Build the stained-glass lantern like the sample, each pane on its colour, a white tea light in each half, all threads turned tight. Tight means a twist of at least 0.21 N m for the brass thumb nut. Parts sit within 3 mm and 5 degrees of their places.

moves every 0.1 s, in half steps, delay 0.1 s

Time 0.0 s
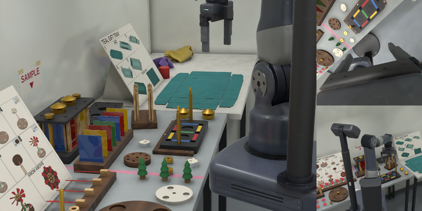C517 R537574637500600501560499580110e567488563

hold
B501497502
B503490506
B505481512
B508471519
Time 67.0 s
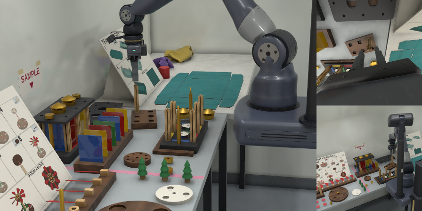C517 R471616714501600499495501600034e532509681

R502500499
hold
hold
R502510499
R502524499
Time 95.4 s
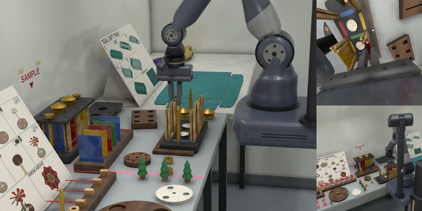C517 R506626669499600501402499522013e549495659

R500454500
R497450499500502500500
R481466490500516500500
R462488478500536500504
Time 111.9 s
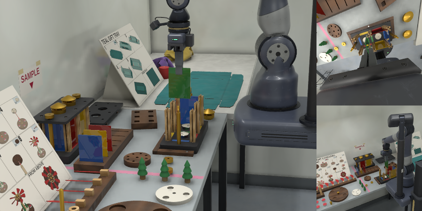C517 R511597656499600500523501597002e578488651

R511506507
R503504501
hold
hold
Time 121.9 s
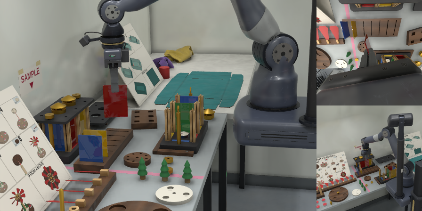C517 R465599626499600500488500599002e535502641

R621466544500424500500
R626478544500422500500
R628488546502420499500
R627496548502420499500
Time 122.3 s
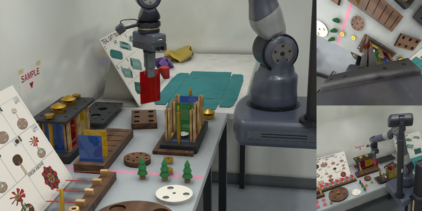C517 R491593635499600500436500577002e560491647

R623502548501422497500
R609508540501432497500
R585512532502446499500
R555518522500464500500
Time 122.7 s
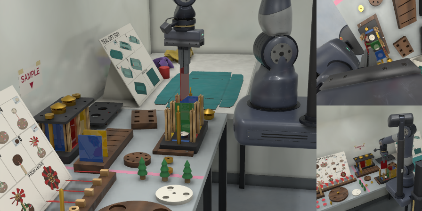C517 R516594644499600500406499534002e584488651

R528522511499482498500
R508520503
R503514501
R501508502
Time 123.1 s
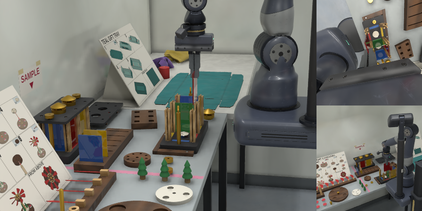C517 R521598646500600500402500522002e589488652

hold
hold
R500498500
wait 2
R500500500
R497500499
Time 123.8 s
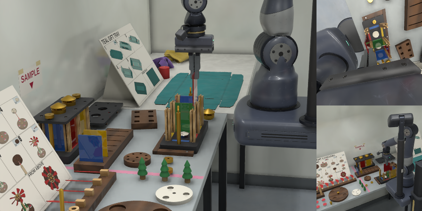C517 R521598646500600500402500522002e588488652

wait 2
R501500502
hold
R501502502
R502504499502500499500
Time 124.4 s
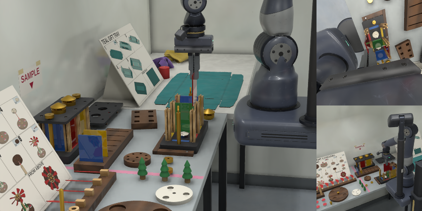C517 R521599646500600500402500522002e587488651

R502506499
R500508500
R501508502
R501508502
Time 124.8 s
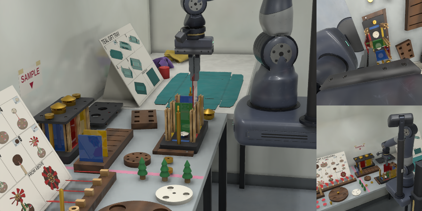C517 R521600645500600501402500522002e586488651

R501508502
R499508503
R498508501
R500508500
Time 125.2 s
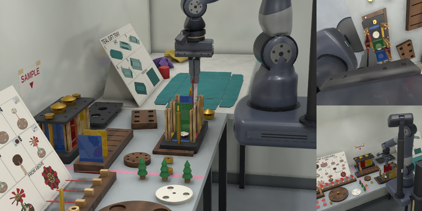C517 R521602646500600501402500522002e584488651

R503506501
R501504502
hold
hold
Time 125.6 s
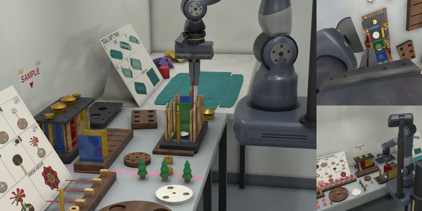C517 R521603646500600501402500522002e583488651

hold
R503510501
R503524501
R500544500
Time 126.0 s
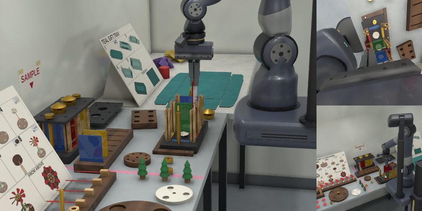C517 R521604646500600501402500522002e582488651

R498558501
R501566502
R501564502
R501552502
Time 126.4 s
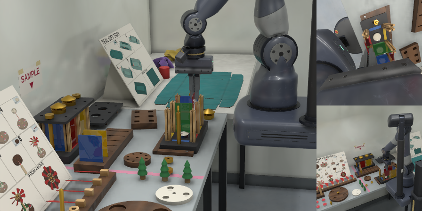C517 R521616646500600501402500522002e570489650

R500536500
R500524500
R503516501
R503508501
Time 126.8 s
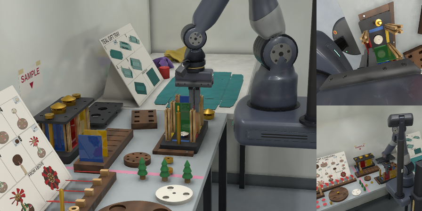C517 R521625645500600501402500522002e559491649

hold
hold
R501500502500500500511
hold
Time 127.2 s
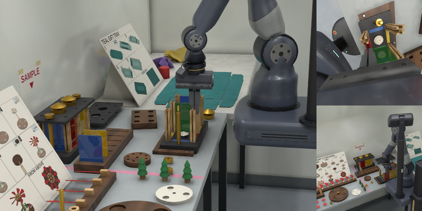C517 R521626645500600501402500522002e558492649

hold
R500500500
hold
hold
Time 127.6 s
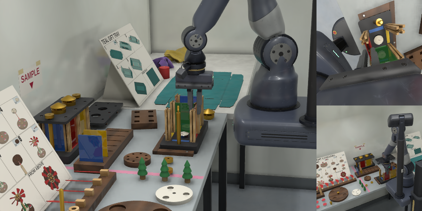C517 R521627646500600501402500522013e557492649

hold
R500484500
R497466499500502500500
R485446493500510500500
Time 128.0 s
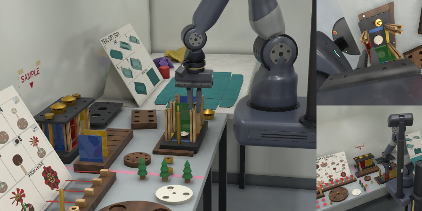C517 R521624645500600501402500522013e559491649

R464438484500522500503
R436444471500540500500
R412458459500556500503
R394478450500564500500
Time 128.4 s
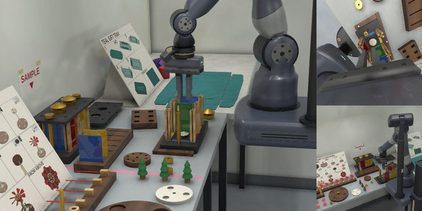C517 R510612641500600501410499543018e566490649

R385494445498570501500
R385508445498570501500
R386514447499570503500
R385520445501572502500
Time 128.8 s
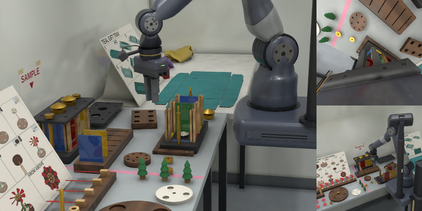C517 R485611629500600501443500582018e549495644

R388524446498572501500
R388530446498570501500
R390534447499568503500
R408532456501558502500
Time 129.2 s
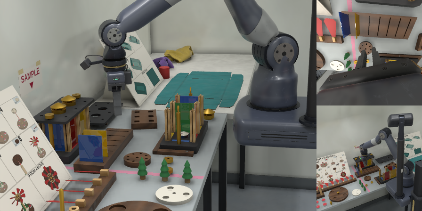C517 R461617617501600500492500600018e529507637

R428526467499546503500
R459516481499526503500
R483508494499512503500
R496502500
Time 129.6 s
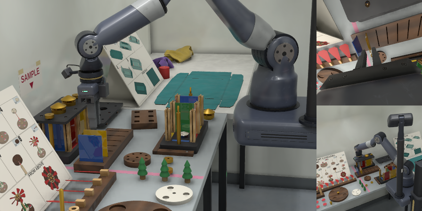C517 R447622611500600500521500598018e517519632

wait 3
R503498501
hold
R505498502
hold
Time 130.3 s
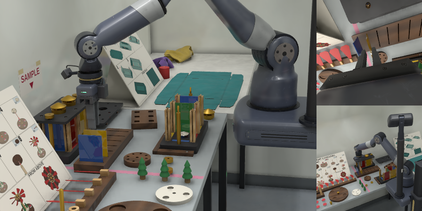C517 R447623611500600500521500598018e516520632

hold
hold
R502504499
R502514499
R502524499
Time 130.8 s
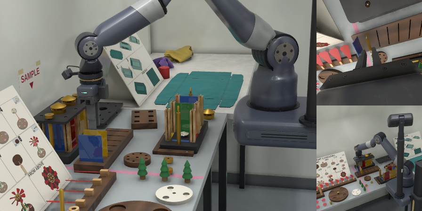C517 R447624611499600500521500598018e516520632

R502530499
R501528502
R501518502
R503508501
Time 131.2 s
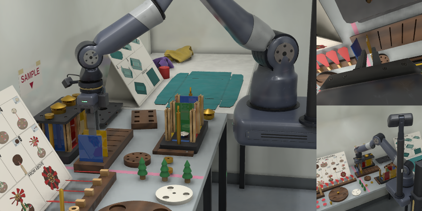C517 R447630610500600500521500598018e514523631

R503502501
hold
R503498503500500500482
hold
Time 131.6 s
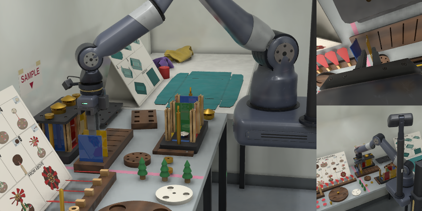C517 R447631610500600500521500598018e514523631

hold
hold
hold
hold
R501482502
